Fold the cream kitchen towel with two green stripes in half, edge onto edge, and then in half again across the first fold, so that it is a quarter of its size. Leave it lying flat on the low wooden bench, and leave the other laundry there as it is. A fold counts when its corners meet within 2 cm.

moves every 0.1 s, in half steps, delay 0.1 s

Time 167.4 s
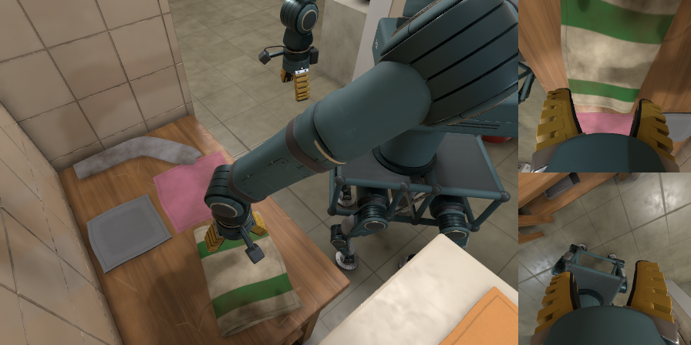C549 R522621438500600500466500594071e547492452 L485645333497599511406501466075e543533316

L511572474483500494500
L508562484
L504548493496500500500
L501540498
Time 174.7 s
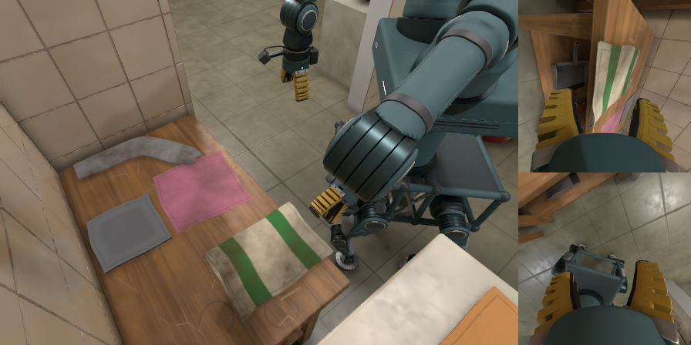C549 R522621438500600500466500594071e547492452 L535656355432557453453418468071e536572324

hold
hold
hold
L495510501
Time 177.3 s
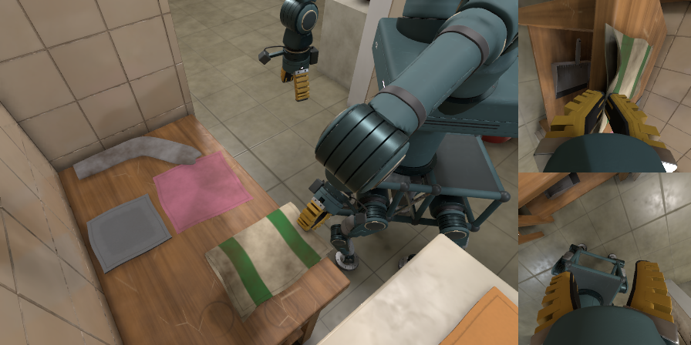C549 R522621438500600500466500594071e547492452 L526663353438565456446424463001e533564324

L487472490530500458500
L487472490530500458500
L485470491532500456500
L486472489532500456500
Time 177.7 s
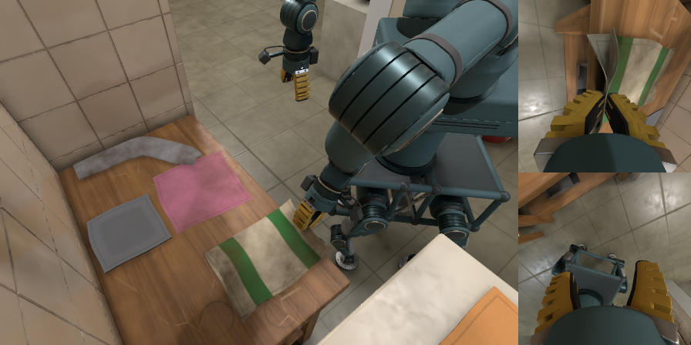C549 R522621438500600500466500594071e547492452 L524658351457585470430448451001e534545322

L481472489532500456500
L482476487529500459500
L481480489524500468500
L485486491517500475500
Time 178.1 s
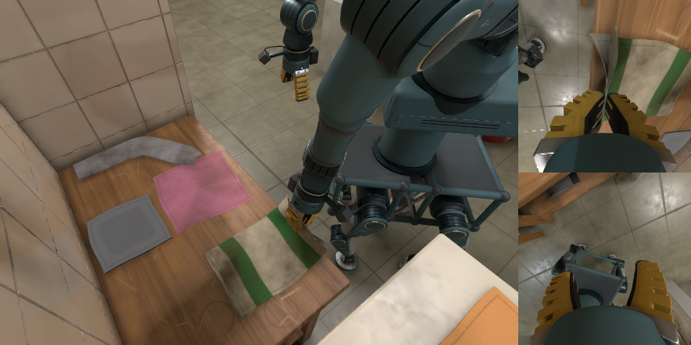C549 R522621438500600500466500594071e547492452 L520652349485598489419482444001e534524328

L486490492514500481500
L489494495513500482500
L485492493513500482500
L477488488515500479500
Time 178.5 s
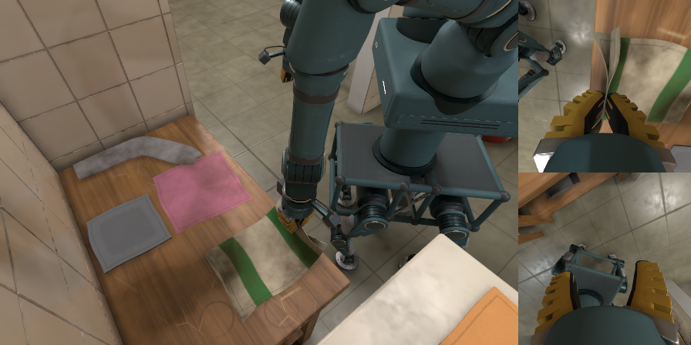C549 R522621438500600500466500594071e547492452 L518650347500600501418501443001e525517345

L471484482517500475500
L471484478519500472500
L466484472523500467500
L457486467525500463500
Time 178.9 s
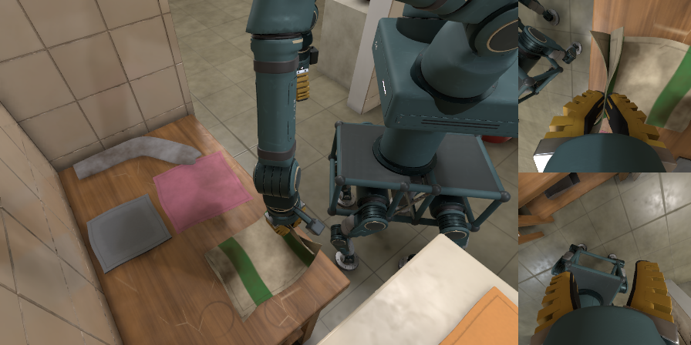C549 R522621438500600500466500594071e547492452 L512647344516598513420520444001e514522371

L451490465523500467500
L450494463519500472500
L448498462514500481500
L449504464507500488500
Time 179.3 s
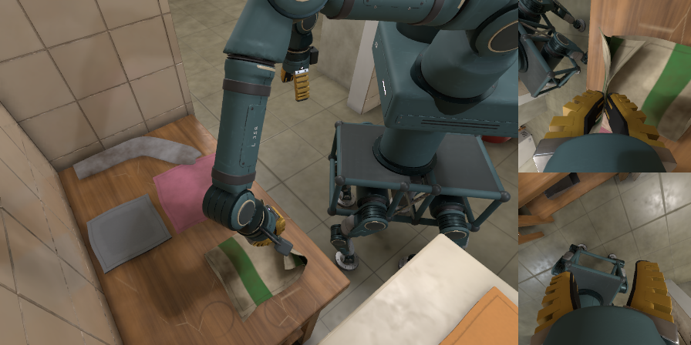C549 R522621438500600500466500594071e547492452 L501644336540587528428549450001e511539368

L457506471503500495500
L468506480
L483504490
hold
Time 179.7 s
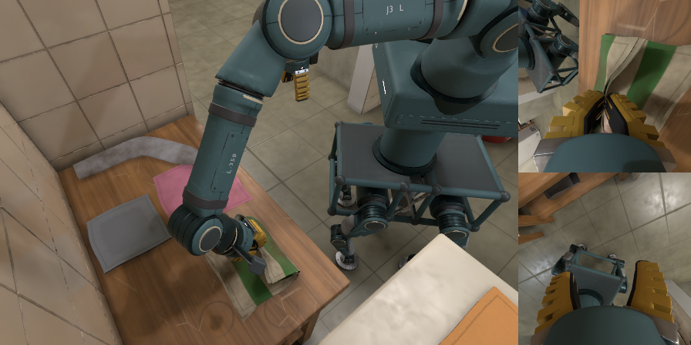C549 R522621438500600500466500594071e547492452 L493645331544585530431553451001e511546364

hold
L500500500
hold
hold
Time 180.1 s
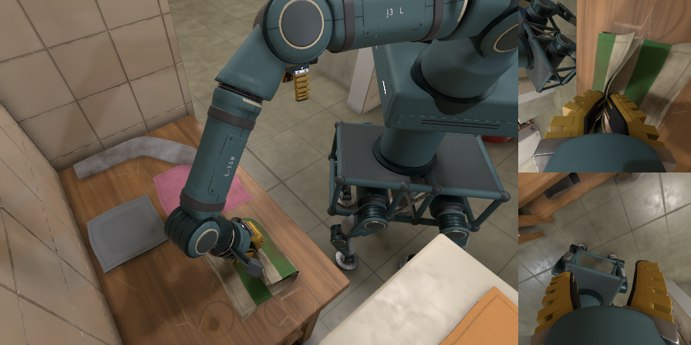C549 R522621438500600500466500594071e547492452 L492646330543585530430552451001e511547363

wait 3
L491508492497500505500
L481514486495500509500
L472522481493500512500
L470524480489500514500
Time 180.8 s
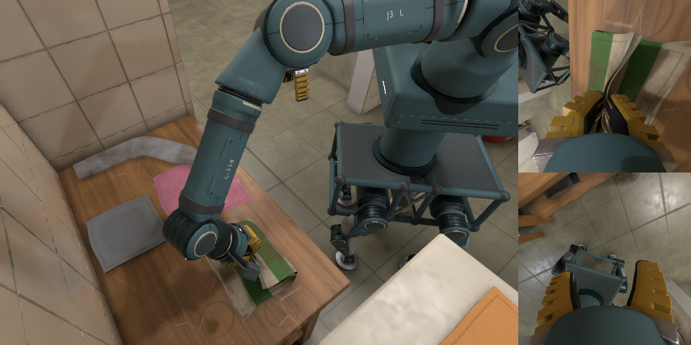C549 R522621438500600500466500594071e547492452 L490647328540587528428548450001e511548363

L470526480488500516500
L470526480488500516500
L475528483490500517500
L481526486491500515500
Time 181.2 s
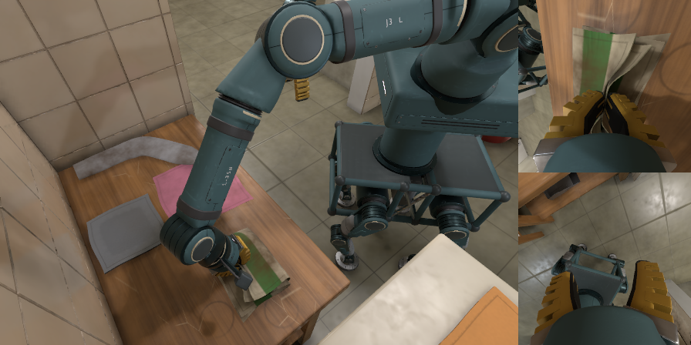C549 R522621438500600500466500594071e547492452 L484653324530593521424536447001e512551361

L489516491494500510500
hold
hold
hold
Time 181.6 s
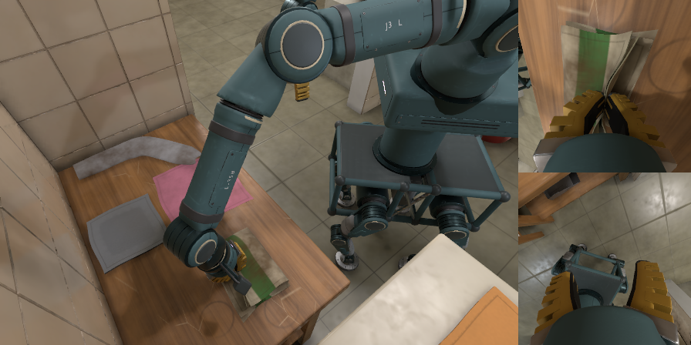C549 R522621438500600500466500594071e547492452 L482656323524595517422530445001e512552361

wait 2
L495504497502502497500
L491506495504502493500
L491510492505504491500
L491510492505504491500
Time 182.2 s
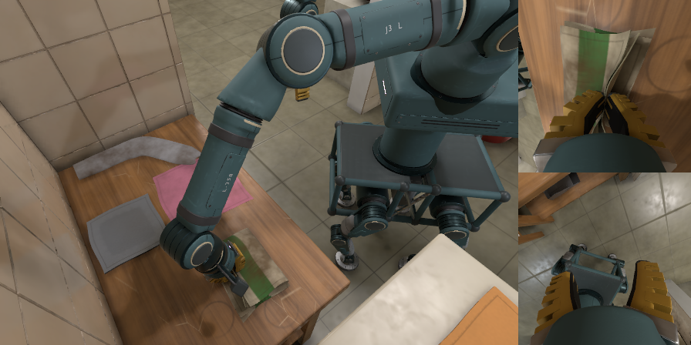C549 R522621438500600500466500594071e547492452 L481656322527595518422532447001e512555360

L489510491504504493500
L491510492504502493500
hold
hold
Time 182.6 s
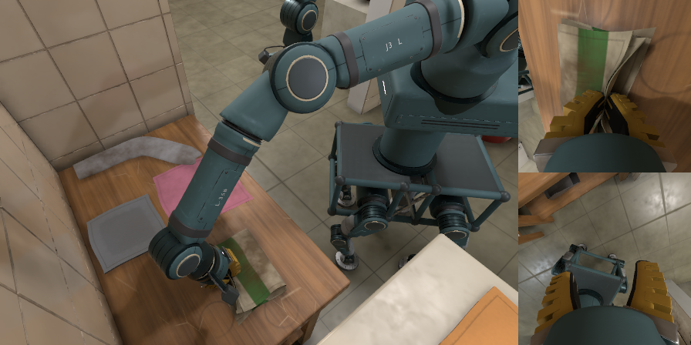C549 R522621438500600500466500594071e547492452 L479658320533592521423539450001e515565355

hold
hold
hold
L500500500500500500526
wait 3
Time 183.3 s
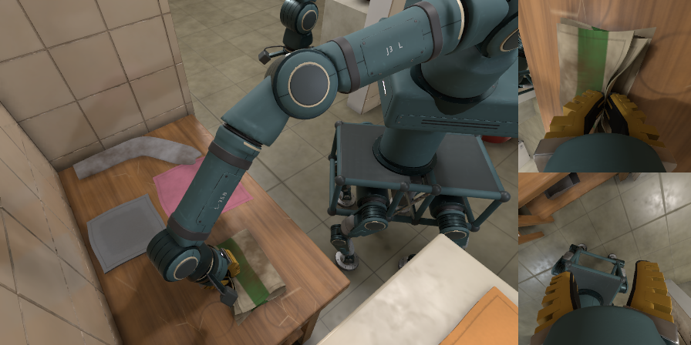C549 R522621438500600500466500594071e547492452 L479658320533592521423539450001e515564355

hold
hold
L498496499500500500503
L495486497
